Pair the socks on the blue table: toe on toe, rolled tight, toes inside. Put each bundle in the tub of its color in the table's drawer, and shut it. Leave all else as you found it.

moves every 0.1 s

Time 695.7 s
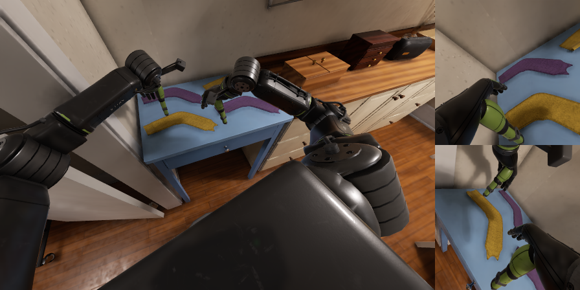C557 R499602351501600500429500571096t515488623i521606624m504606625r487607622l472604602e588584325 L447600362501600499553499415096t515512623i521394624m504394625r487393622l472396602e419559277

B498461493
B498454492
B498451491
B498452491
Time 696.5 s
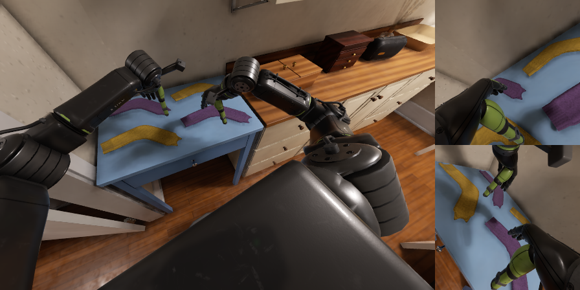C557 R498602351500600500429500571096t515488623i521606624m504606625r487607622l472604602e586584325 L446599361500600499553499415096t515512623i521394624m504394625r487393622l472396602e417559277

B501492499
B506489500
B512478499
B518466497
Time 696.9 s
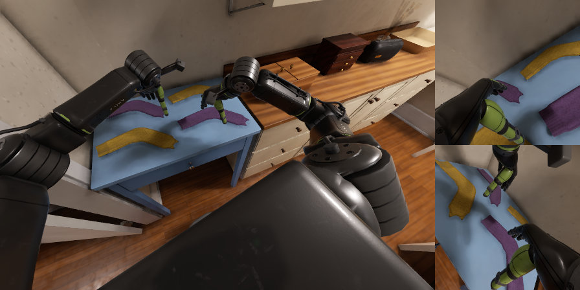C557 R499601351500600500429500571096t515488623i521606624m504606625r487607622l472604602e587584326 L447599362501600500553499415096t515512623i521394624m504394625r487393622l472396602e419560278

B523457496
B525452497
B524452497
B522457497
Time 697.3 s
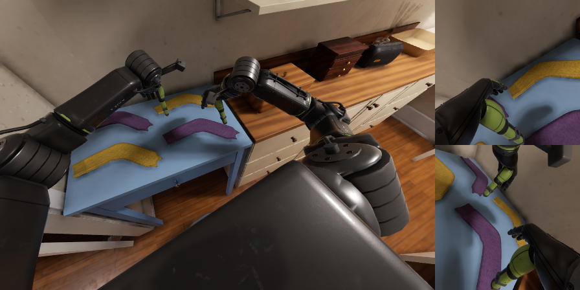C558 R499602351500600500429500571096t515488623i521606624m504606625r487607622l472604602e586584324 L447600361500600499553499415096t515512623i521394624m504394625r487393622l472396602e417559276

B518466498
B512477499
B505489499
hold
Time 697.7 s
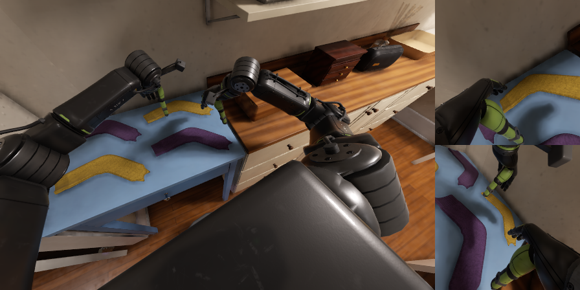C558 R499602350500600499429500571096t515488623i521606624m504606625r487607622l472604602e585584323 L446600361500600499553499415096t515512623i521394624m504394625r487393622l472396602e417559275

hold
hold
hold
hold
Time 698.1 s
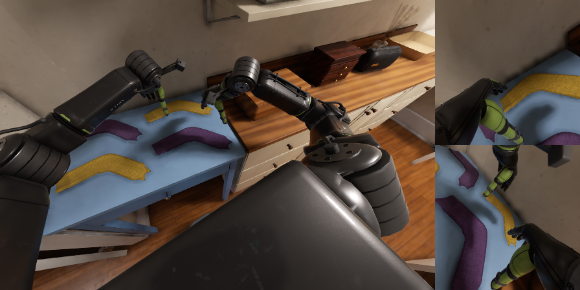C557 R499602351500600500429500571096t515488623i521606624m504606625r487607622l472604602e586584325 L447600362500600499553499415096t515512623i521394624m504394625r487393622l472396602e417559277

hold
hold
hold
L501502499500500498500
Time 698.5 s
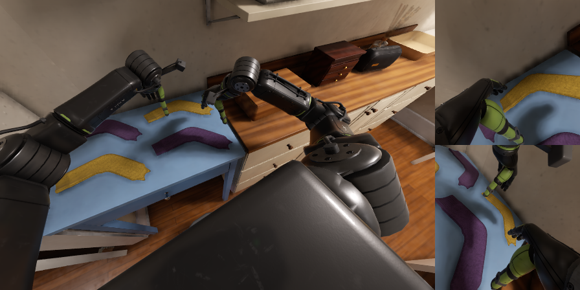C557 R499602351500600500429500571096t515488623i521606624m504606625r487607622l472604602e586584325 L447600362500600499553499415096t515512623i521394624m504394625r487393622l472396602e418559277

L504503499501499495500
L508505498502497491500e497504498
L512507498503496487500e495504497
L515508498503495483500e494506496
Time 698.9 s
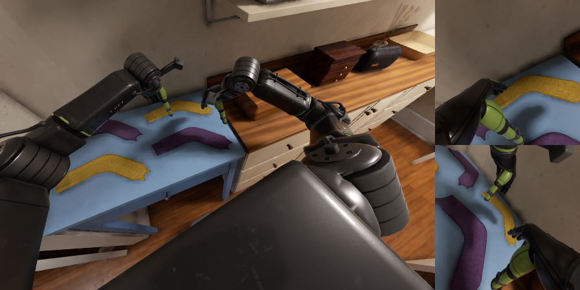C557 R499602351500600500429500571096t515488623i521606624m504606625r487607622l472604602e586584325 L451602362513599502556494417096t515512623i521394624m504394625r487393622l472396602e416561276

L518508497502493479500e494510495
L521507497502492475500e492509494
L524506496502490471500e490511492
L525502495501487468500e489512490
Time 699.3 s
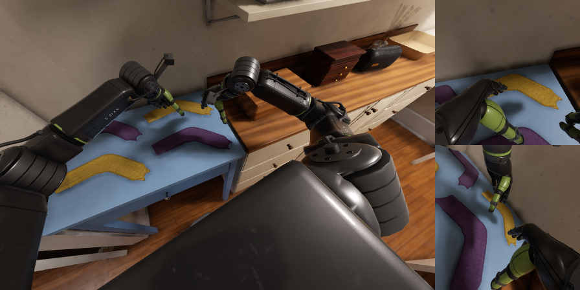C557 R499602351500600500429500571096t515488623i521606624m504606625r487607622l472604602e586584325 L461604361548587509560475424096t515512623i521394624m504394625r487393622l472396602e413565273

L525498494499485464500e489514489
L525494493497483460500e488516487
L522490493495482457500e488517486
L518485493492480455500e488518484
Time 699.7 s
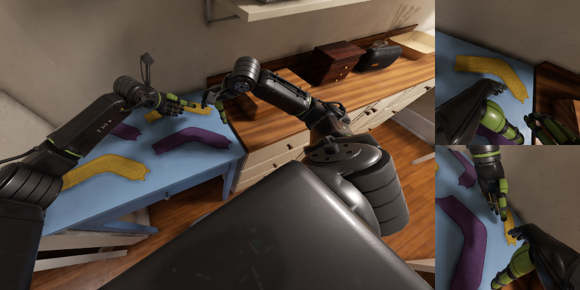C557 R499602351500600500429500571096t515488623i521606624m504606625r487607622l472604602e586584325 L474600359585547524551437442096t515512623i521394624m504394625r487393622l472396602e408572267

L513480493489479452500e488517483
L506478492486479450500e487517481
L498476493483479448500e488518480
L491477493480479446500e488518478
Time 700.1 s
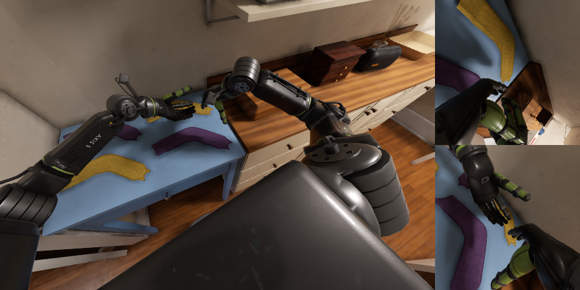C557 R499602351500600500429500571096t515488623i521606624m504606625r487607622l472604602e586584325 L477588358585487551503405470096t515512623i521394624m504394625r487393622l472396602e402580259

L484479493478480445500e489517478
L477481494476481445500e490517476
L471485494475482444500e491517476
L466491492474484443500e491516475
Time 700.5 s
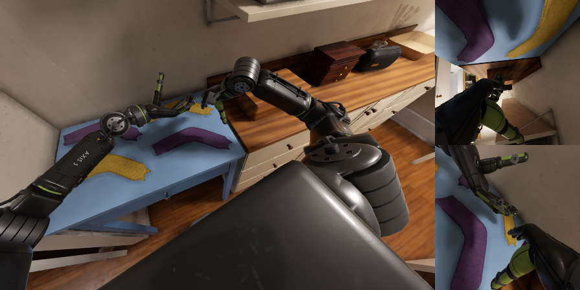C557 R499602351500600500429500571096t515488623i521606624m504606625r487607622l472604602e586584325 L466578357538458583432427494096t515512623i521394624m504394625r487393622l472396602e397586249

L463497491475485443500
L462501490476486444500
L463506489477488445500
L463510488478488446500
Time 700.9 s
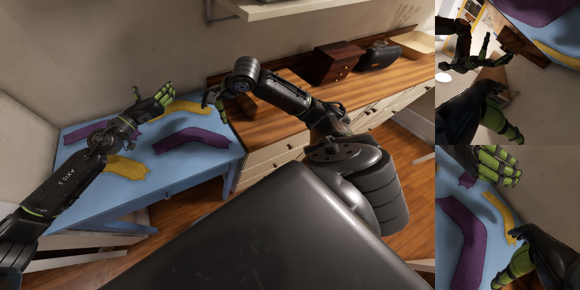C557 R499602351500600500429500571096t515488623i521606624m504606625r487607622l472604602e586584325 L447578354489484598401502490096t515512623i521394624m504394625r487393622l472396602e394592238

L465514486480488448500e495509475
L467517485482489450500e496508476
L470519484484489453500e497507477
L473520483486489456500e497506479
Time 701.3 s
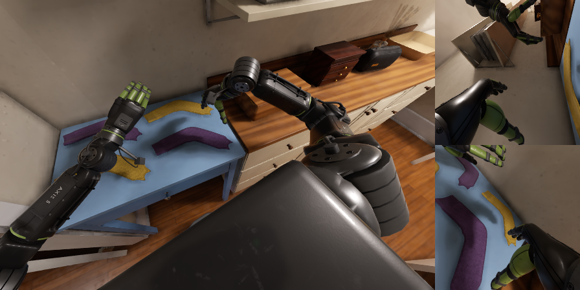C557 R499602351500600500429500571096t515488623i521606624m504606625r487607622l472604602e586584325 L432587348477528593432564464096t515512623i521394624m504394625r487393622l472396602e392595227

L477520483488489459500e497504481
L480520483489489463500e498503483
L482518484490490468500e498502484
L485517485492491472500e498501486
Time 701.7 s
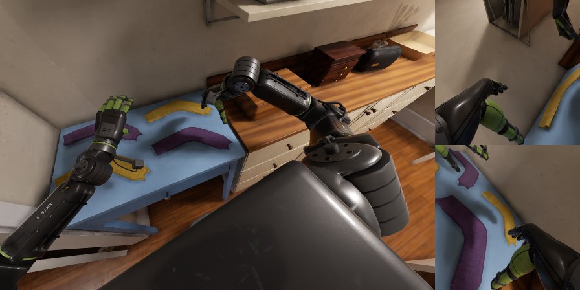C557 R499602351500600500429500571096t515488623i521606624m504606625r487607622l472604602e586584325 L423596340487555582483581443096t515512623i521394624m504394625r487393622l472396602e390596219

L487515486493491475500e498500488
L490513488494492480500e499500490
L493512490496493484500e499500493
L495508492497495488500e499500495
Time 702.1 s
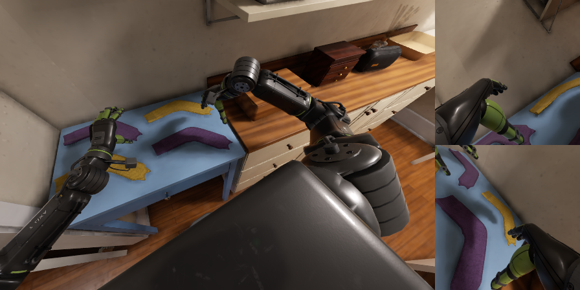C557 R499602351500600500429500571096t515488623i521606624m504606625r487607622l472604602e586584325 L418603335497565576516575436096t515512623i521394624m504394625r487393622l472396602e390596214

L497506495498497493500e499500496
L498503497499499497500e500499498
hold
hold
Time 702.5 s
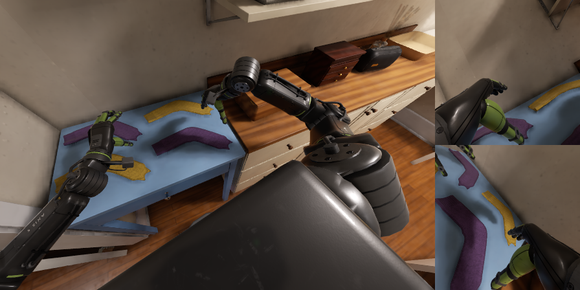C557 R499602351500600500429500571096t515488623i521606624m504606625r487607622l472604602e586584325 L418604334500567574523572435096t515512623i521394624m504394625r487393622l472396602e390596213

hold
hold
R492504512500495500500t500504501i500496501m500495500r500495500l500497502 L504502516491494497500t500496501i500504501m500505500r500505500l500503502
R485508524501489501500t500512501i500488501m500488500r500488500l500491505 L507504531482488495500t500489501i500512501m500512500r500512500l500509505
R482510529501488501500t500510501i500486501m500488500r500488500 L509505537478487495500i500514501m500512500r500512500
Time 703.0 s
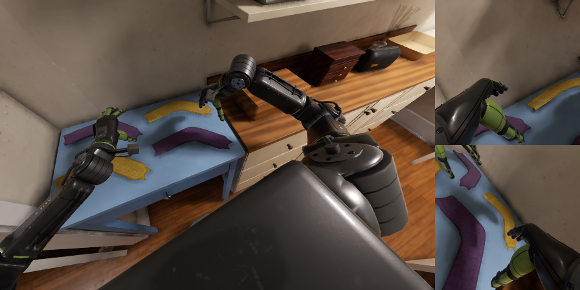C557 R495603357500600500424500565093t515493624i521600626m504601625r488601622l472601604e583585326 L419605340497576565532562429093t515507624i521400626m504399625r488399622l472399604e391595225

R482509528500488501500t500513500i500489500m500488500r500488500l501491504 L510505536478487495500t500488500i500511500m500512500r500512500l501509504
R482508527501487501500t500512500i500489500m500488500r500488500l501490503 L510504535479487494500t500489501i500503500m500503500r500506500
R482509527501488502500t500505500i500498500m500499500r500494500l501494502 L509504535479487494500t500495500i500502500m500504500r500504500l500502501e528478561
R482509527501488502500t501518500i500490500m500495500r500495500l500494501 L508504535479487495500t500488500i500506500m500504500l500502501
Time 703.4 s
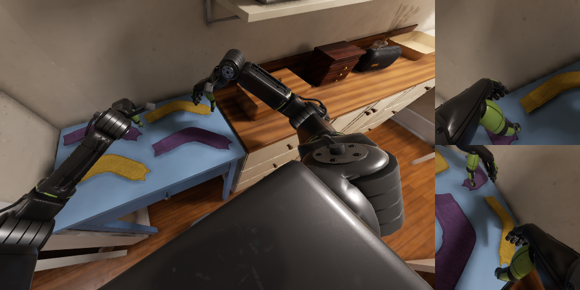C557 R487607369498600500413499549065t515507624i521586626m504587625r488586622l473588609e574586330 L422608356495593535551533421070t515494625i521410626m504409625r488410622l473407608e401587253

R483508526501488501500t500506500i500498500m500498500 L508504534479487495500t501478498i500513500m500507500
R486506522501490501500t501518498i500490499m500493499 L507503529483489496500t500503500i500499500m500501500
R488506518501492501500t499494500i500502500m500497500 L506503523486491497500i500495500e537471534
R489505515501493501500i500502500m500499500 L504503520488492497500m500497500e538467531
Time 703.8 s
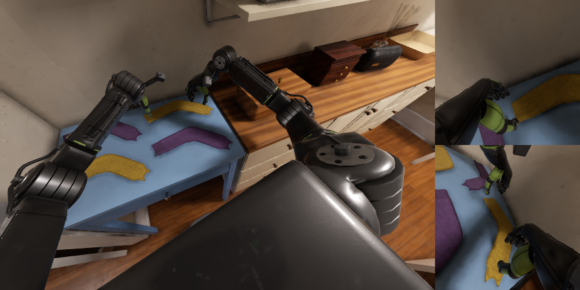C557 R480610379497600500406497535046t516520624i521579625m504583625r488584622l473585609e564586333 L426610368498600507566506425062t515490625i521413626m504413625r488411622l473409609e418575273

R492503510501495501500 L502502513492495498500e529475521
Rt500496500 L500501504
R499500499501500500500
hold
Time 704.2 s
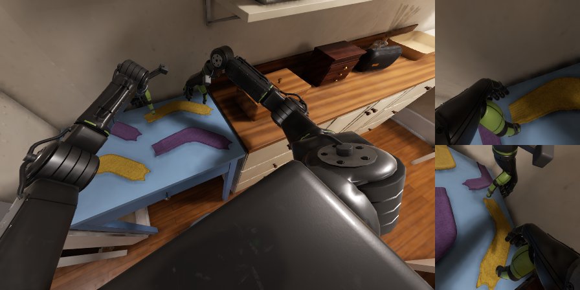C557 R478611382496600501405496530058t515510625i521583626m504583625r488584622l473585609e561586334 L427611371500600499569500428069t515495625i521411626m504411625r488411622l473409609e426568278

L499501499
hold
R500504499 L500504499
R500513500 L500513499e500501500
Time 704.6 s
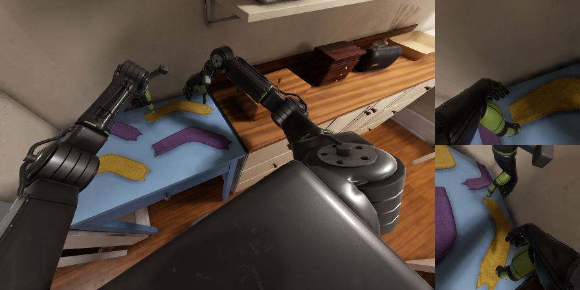C557 R478611382496600501405496530058t515510625i521583626m504583625r488584622l473585609e561586333 L426611371500600500569500428069t515495625i521411626m504411625r488411622l473409609e426569278

R499522501 L499522500e501501500
R499525500 L498524500e502502501
R499521500 L499521500e503503501
R500513499 L500512499e502502500
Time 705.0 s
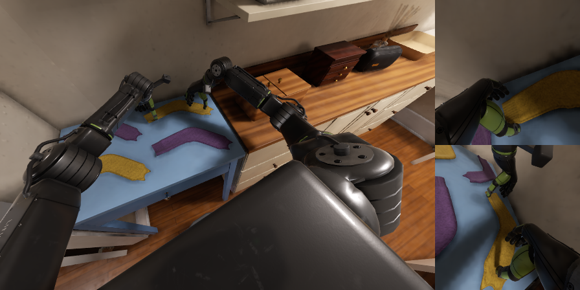C557 R478621383496600501405496530058t515510625i521583626m504583625r488584622l473585609e561589332 L426621372500600500569500428069t515495625i521411626m504411625r488411622l473409609e427569278

hold
hold
hold
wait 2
L499501498
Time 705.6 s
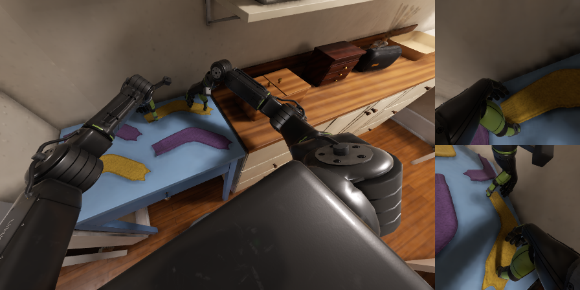C557 R478622383496600501405496530058t515510625i521583626m504583625r488584622l473585609e561590331 L426622372500600500569500428069t515495625i521411626m504411625r488411622l473409609e427570278

hold
hold
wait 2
R499503499 L500503498
R499505499 L500505498
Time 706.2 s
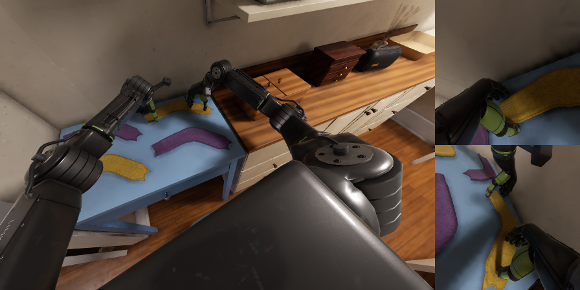C557 R478623383496600501405496530058t515510625i521583626m504583625r488584622l473585609e561590331 L426623371500600500569500428069t515495625i521411626m504411625r488411622l473409609e426570278

R500506499 L500506499e500497501
R500506499 L500505499e500495502
R500500499 L500499499e501502500
hold
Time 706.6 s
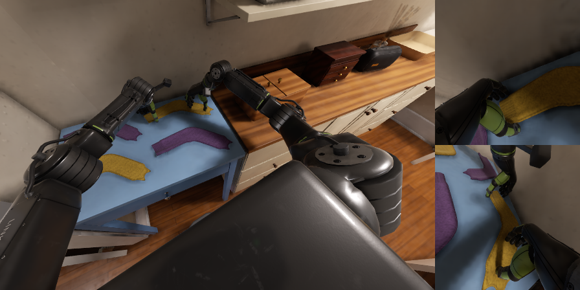C557 R478623383497600501405497530059t515510625i521583626m504583625r488584622l473585609e560590332 L426623372500600500569500428069t515495625i521411626m504411625r488411622l473409609e426570278

L500500499
hold
Rt500501500
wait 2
R500501498
R500502498 L500501499
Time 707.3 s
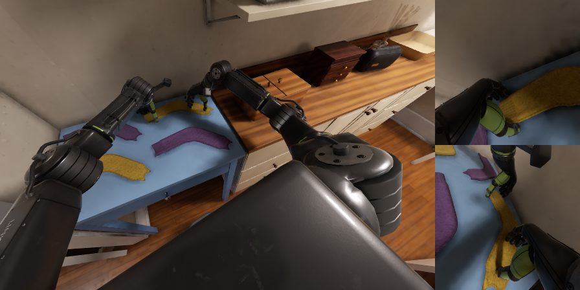C557 R478623383496600501405496530058t515510625i521583626m504583625r488584622l473585609e561590331 L426623371500600500569500428069t515495625i521411626m504411625r488411622l473409609e426570278

L500502499
R500502499 L500503499
hold
Rt501501499 L500502499
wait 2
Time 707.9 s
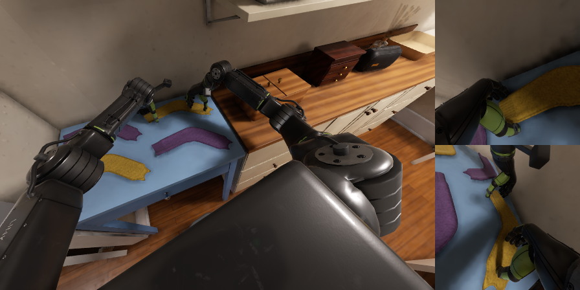C557 R478623383497600501405496530058t515511624i521583626m504583625r488584622l473585609e560590331 L426624372500600500569500428069t515495625i521411626m504411625r488411622l473409609e427570278

Rt501500500
hold
R499502499t500506501i500495500m500495500r500495500l500496500 Lt500496500i500504500m500505500r500505500l500505501
R498502499
R497502500i500495500m500495500r500495500l500496500 Lm500505500r500505500l500505500
R497502500t500505500i500495500m500495500r500495500l500496500 Lt500496500i500504500m500505500r500505500l500504500
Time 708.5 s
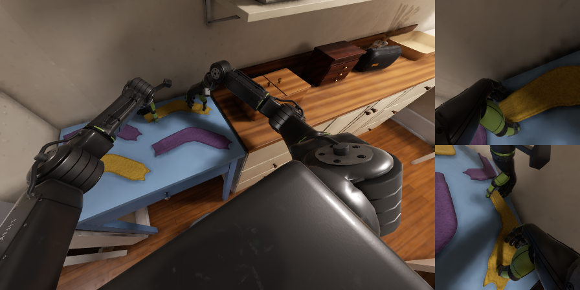C557 R477623383497600501405496530050t515514624i521578626m504579625r488579622l473581609e560590332 L426624372500600500569500428063t515493625i521414626m504416625r488415622l473415610e427571278

R497502500i500495500m500495500r500495500l500496500 Lt500496500i500504500m500505500r500505500
R496502500t500504500i500495500m500495500r500495500l500496500 Lt500496500i500504500m500505500r500505500l500504500
R496502500t501504500i500494500m500495500r500495500l500496500 Lt500496500i500504500m500505500r500505500
R496501500t501505500i500494500m500495500r500495500l500496500 Lt500496500i500505500m500505500r500505500l500503500
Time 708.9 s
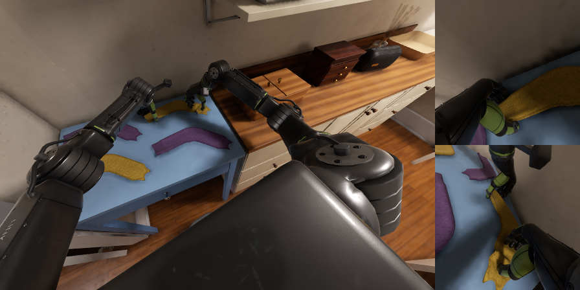C557 R476623384497600501405497530041t514516624i521572626m504573625r488573622l472576609e558590332 L426624372500600500569500428056t515490625i521417626m504421625r488422622l473420609e427570278

R497501500t501505500i500494500m500495500r500495500l500496500 Lt500496500m500505500r500505500l500504500
R497501500t500505500i500494500m500495500r500495500l500496500 Lt500495500i500505500m500505500r500505500
R497502500t500505500i500494500m500495500r500495500l500495500 Lt500495500i500505500m500505500r500505500l500503500
R496502500t500505500i500494500m500495500r500495500l500495500 Lt500495500i500505500m500505500r500505500l500504500
